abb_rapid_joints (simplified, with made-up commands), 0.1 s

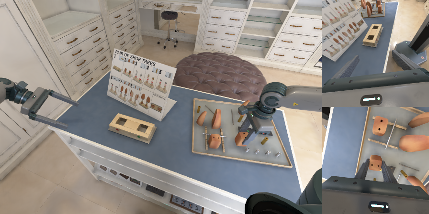R joints 73 91 -97 124 -103 70 -33, 372 -513 78, 0 0 -100, 93 -36 0, 45. L joints 76 29 -90 35 139 -90 73, 721 219 134, -24 -75 -62, -95 30 0, 128. Torso joints 813. Base. Head -19 46. Camera 132 -28 679, 65 -23 -72, -33 -95 0
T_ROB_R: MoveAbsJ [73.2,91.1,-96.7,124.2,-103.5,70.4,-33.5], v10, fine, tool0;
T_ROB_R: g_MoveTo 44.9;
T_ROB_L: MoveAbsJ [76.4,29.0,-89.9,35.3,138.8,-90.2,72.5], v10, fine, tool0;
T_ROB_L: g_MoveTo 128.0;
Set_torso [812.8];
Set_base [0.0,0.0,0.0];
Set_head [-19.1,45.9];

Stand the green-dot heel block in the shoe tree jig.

T_ROB_R: MoveAbsJ [76.7,92.0,-91.4,127.0,-98.6,77.8,-30.7], v300, fine, tool0;
T_ROB_R: g_MoveTo 33.6;
T_ROB_L: MoveAbsJ [76.4,28.9,-89.9,35.2,138.8,-90.2,72.5], v10, fine, tool0;
